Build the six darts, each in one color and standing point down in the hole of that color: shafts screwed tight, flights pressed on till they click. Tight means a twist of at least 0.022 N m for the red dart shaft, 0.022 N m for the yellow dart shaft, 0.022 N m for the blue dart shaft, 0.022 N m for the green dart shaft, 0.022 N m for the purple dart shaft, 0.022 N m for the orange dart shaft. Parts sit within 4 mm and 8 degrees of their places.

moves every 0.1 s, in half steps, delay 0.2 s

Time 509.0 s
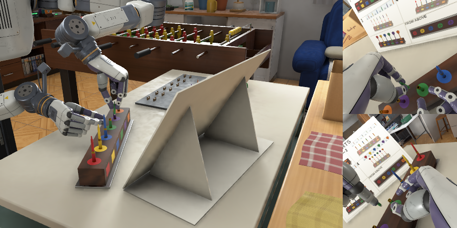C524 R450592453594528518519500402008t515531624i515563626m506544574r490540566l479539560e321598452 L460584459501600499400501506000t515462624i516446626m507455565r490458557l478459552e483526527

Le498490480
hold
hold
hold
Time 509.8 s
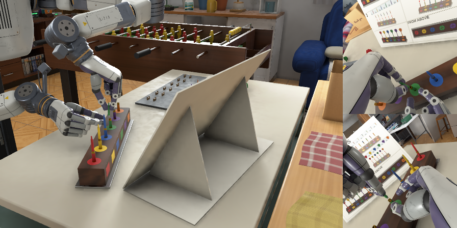C524 R450593453594528518519500402007t515531624i515563626m506544574r490540566l479539560e321598452 L457583455501600500400501495000t515462624i516446626m507455565r490458557l478459552e482523518

R519506502 L500508500e498488492
R517504505 L498506500e498488492
R515502503 Le498486492
R511504502 L498502500500500500500e498486492
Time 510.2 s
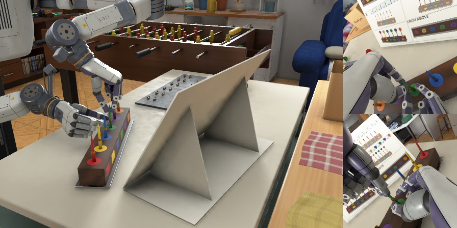C524 R454594454594528518519500402007t515531624i515563626m506544574r490540566l479539560e325598453 L458585455502600500400502495000t515462624i516446626m507455565r490458557l478459552e483519517

Le499490494
L500502500
R500500500 Lt500493498i501508497
hold
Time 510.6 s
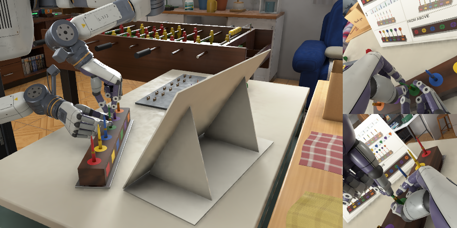C524 R456594454594528518519500402007t515531624i515563626m506544574r490540566l479539560e327598453 L457585455502600499400502495000t515462624i516446626m507455565r490458557l478459552e482517515

Rt500503501i501494500
hold
Rt500504500i501494500
Rt499506500i500494500
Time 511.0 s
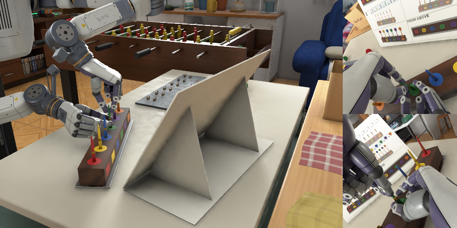C524 R456594454594528518519500402005t515532624i516560626m506544574r490540566l479539560e327598453 L457585456502600499400502495000t515462624i516447626m507455565r490458557l478459552e482517515

Ri500494500
Rt500501499i500496499
Rt501505498i501494497m500500499r500500499l500500499
Rt501508497i501493497m500500497r500500497l501500497
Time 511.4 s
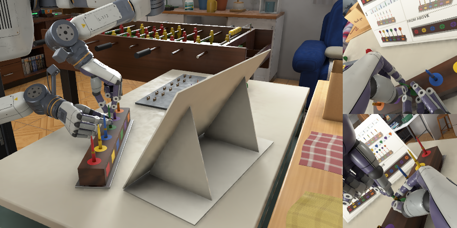C524 R456594454594528518519500402000t515535625i516555627m506544574r490540566l479539560e327598453 L457585456502600499400502495000t515462624i516447626m507455565r490458557l478459552e482517515

Ri501495497 L500502500
Rm500500497r500500497
Rm500500497r500500497l500500497
Rm500500497
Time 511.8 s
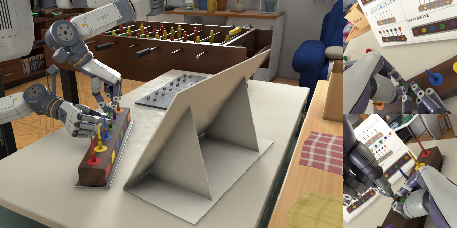C524 R456594454594528518519500402000t515535624i516554626m506544571r490540563l479539557e327598453 L457585456502600500400502495000t515462624i516447626m507455565r490458557l478459552e482517515

Rt500506498m500500497r500500497
Rm500500497r500501497l500501498
hold
Rm500500497
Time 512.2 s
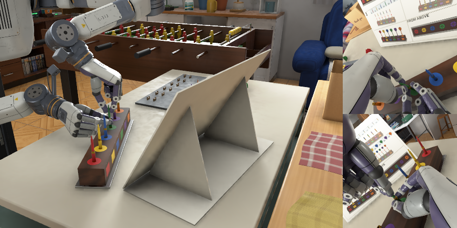C524 R456594454594528518519500402000t515536624i516555625m506544568r491540560l479539555e327598453 L457585456502600499400502495000t515462624i516447626m507455565r490458557l478459552e482517515

Rm500501498r499501499l500501499 L500502500500506500500t502493498
L502502500500542500500
L502502500502582500500e510468569
L502502502502604500500
L500502502502612500500e503462614
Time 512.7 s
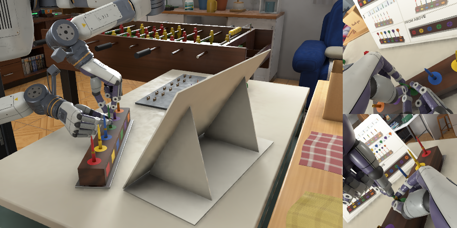C524 R456594454594528518519500402000t515536624i516554625m506545565r490541558l478541553e327598453 L457585455501600499400502506000t515462624i516447626m507455565r490458557l478459552e483516518

L500502502502610500500
L500502500500610500500e489466606
L500502500500608500500
L500502500500602500500
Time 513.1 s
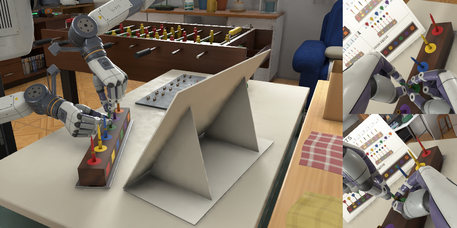C524 R456594454594528518519500402000t515536624i516554625m506545565r490542558l478541553e327598453 L457585456502600501431501572000t516462624i516447626m507455565r490458557l478459552e484508538

L500500498500578500500e490448512
L500498498498552502500
L498500498500536502500
L498500500500530502500t500494499i501507498
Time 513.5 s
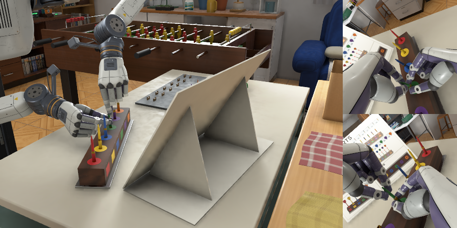C524 R456594455594528518519500402000t515535624i516554625m506545565r490542558l478541553e327598453 L458585455503600500492500600000t516461624i516447626m507455565r490458557l478459552e481499549

L498500500500532500500t500494498
L498500500500530500500e490450463
L500500500502530500500i501508497e496478478
L500502500502536500500
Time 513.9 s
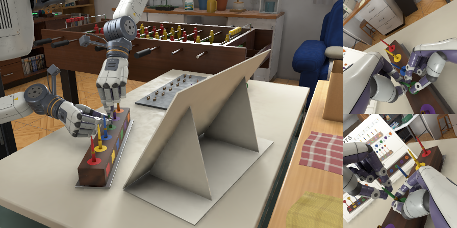C524 R456594455594528518519500402000t515535624i516554625m506545565r490542558l478541553e327598453 L458585455502600499517500599000t515461624i516447626m507455565r490458557l478459552e480489543

L498502500502542500500e516574538
Rt501508498i500496499r500501499 L498500502500548500500e516592536
L498500502500550500500e512584526
L498500502502556502500t502497499e509574506
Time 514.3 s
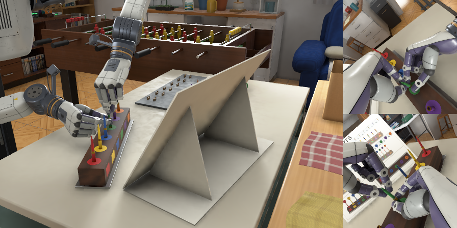C524 R456594454594528518519500402000t515535624i516553625m506545565r490542558l478541553e327598453 L458585455502600500541499591000t514459623i517448625m507455565r490458557l478459552e480493544

L498502502504576499500t501496499
L498502502502596500500
L498500502502608502500t501497499
L499500504504610501500e505516405
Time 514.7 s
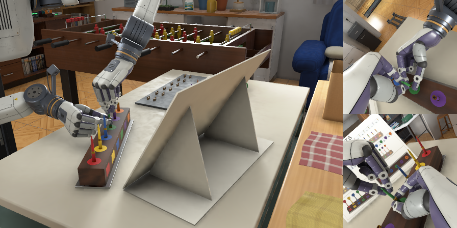C524 R456594455594528518519500402000t515534624i516553625m506545565r490542557l478541552e327598453 L458585455503600500575498567000t514458623i516447625m507455565r490458557l478459552e483508544

L499502504504612499500
L499502506504610497500e493498406
L501502506504610497500
L503500505505610497500t502496499i501506498e483486410
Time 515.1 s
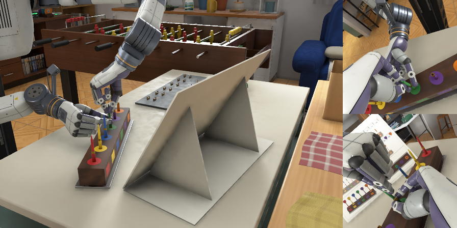C524 R456594454594528518519500402000t515534625i516553625m506545565r490542557l478541552e327597453 L457585454501600498600499495000t514458623i516447625m507455565r490458557l478459552e484512527

Rt501509497 L503500505505608497500t502497499i501506498e481478418
Re499496494 L503500504504596497500i501505498
L504500501502558498500i501506498e488490464
L504500501502520498500
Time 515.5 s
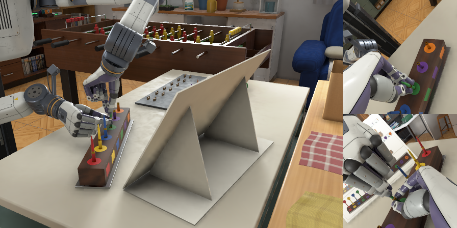C524 R456594454594528518519500402000t515535624i516553625m506545565r490542557l478541552e327597453 L456585455501600499568498427000t513458623i517448625m507455565r490458557l478459552e481510509

hold
hold
L506500499
Lt502501500i500501499m500501503r500501502l501500501
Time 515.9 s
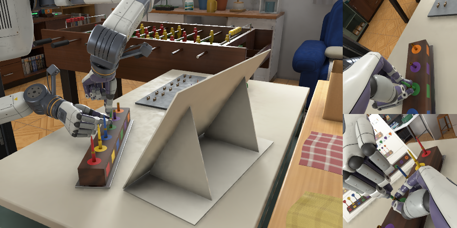C524 R455594454594528518519500402000t515536624i516554625m506545565r490542557l478541552e327598453 L456585455501600499547499412000t514458623i517448625m507455565r490458557l478459552e480509504

Lt501506501i499495500m500501507r500501506l501503503
Lt501509502i499492500m500501508r500501505l500501504
Lt502508501i499492500m500501504l500501503
Lt501505501i499494500m499500502r500500502l500500502
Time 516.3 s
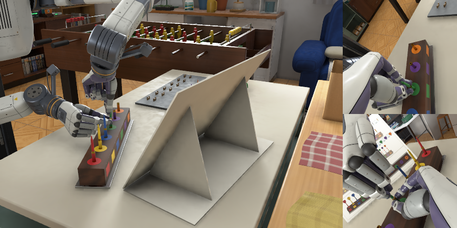C524 R455594454594528518519500402000t515536624i516554625m506545565r490542557l478541552e327598453 L456585455502600500547499412000t514461623i516446625m507457569r490459561l479460554e479509504

Li500497500m499500502r500500502l500500502
Lt500500501i500499500
L500500500500486500500t500499500r500500502l500500502
L500500500498446500500
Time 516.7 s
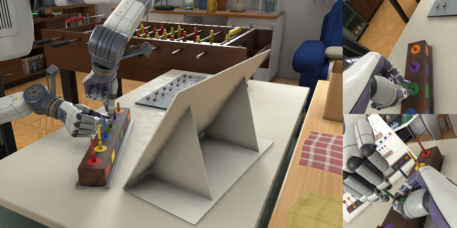C524 R455594454594528518519500402000t515536624i516554626m506545565r490542557l478541552e327598452 L457585455502600500547499412005t515468625i516439625m506457574r490459564l478460557e480509504

L502502500498408500500e516506560
L502502502498390500500l501500501
L502500500496386501500e517500590
L500500500496386501500
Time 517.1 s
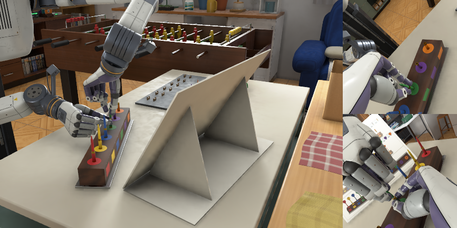C524 R455594454594528518519500402000t515537624i516555626m506545565r490542557l478541552e327598452 L457585455503600500580498440004t515467624i516439625m506457574r490459566l478461559e481510510

L502498500496386503500e507494605
L500500500496386503500
L502500500496386501500
L500500502496394501500e491476586
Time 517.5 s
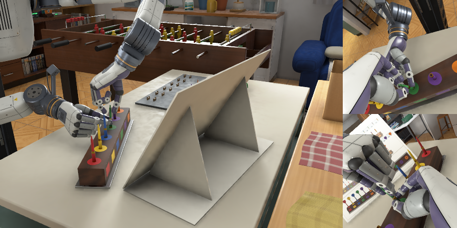C524 R455594454594528518519500402000t515537624i516555626m506545565r490542557l478541552e327599452 L457585455502600500599498517004t515467624i516439625m506457574r490459566l479461559e484510529

L500498502496402501500
L500498500496420501500e489454537
L500500498498440500500
Rt501506499i501494498 L500500500498450500500e491442496
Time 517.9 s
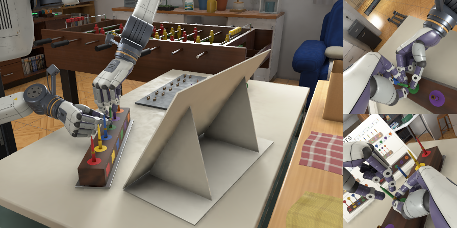C524 R455594454594528518519500402000t515537624i516555626m506545565r490542557l478541552e327598452 L457585455502600500562499579004t515467624i516439625m506457574r490459566l479461559e482505545

L500500500498454500500e492448491
L498498502498454500500e495480503
L496500503500450502500e501532526
L500502502500444500500
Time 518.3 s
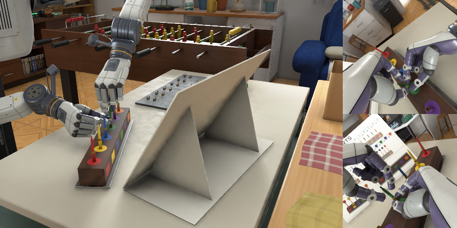C524 R455594454594528518519500402000t515536624i516554626m506545565r490542557l478541552e327598453 L457585455502600500530500595004t515467624i516439625m506457574r490459566l479461559e481495546

L504502501498440498500
L504500497498438498500
L502500498498424500500
L502500500498406500500
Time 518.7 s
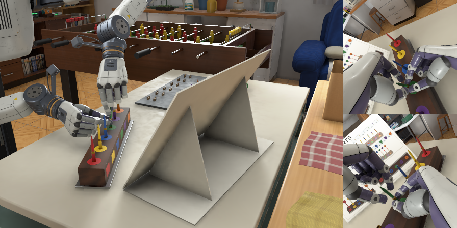C524 R455594454594528518519500402000t515536624i516554625m506545565r490542557l478541552e327598453 L457586456502600500491500600004t515467624i516439625m506457574r490459566l479461559e481503551

L502500500498394500500e516538427
L500500500498388498500
L500500498498386498500e507528376
L498500498500390500500
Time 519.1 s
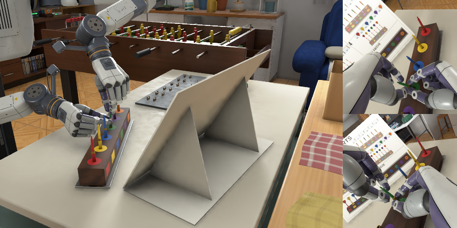C524 R455594454594528518519500402000t515536624i516554625m506545565r490542557l478541552e327598453 L458585456501600499431501573004t515467624i516439625m506457574r490459566l479461559e483513545

L498500500500420500500
L498502502502464500500
L500502502
hold
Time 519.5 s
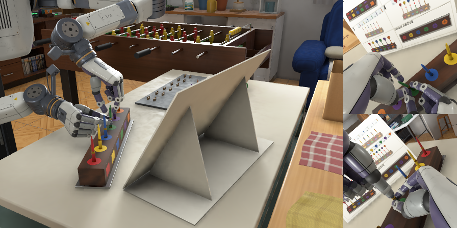C524 R455594454594528518519500402000t515536624i516554625m506545565r490542557l478541552e327598453 L457585455502600498402502519004t515467624i516439625m506457574r490459566l479461559e483520524

hold
hold
R500500500 L502500500
L502500500
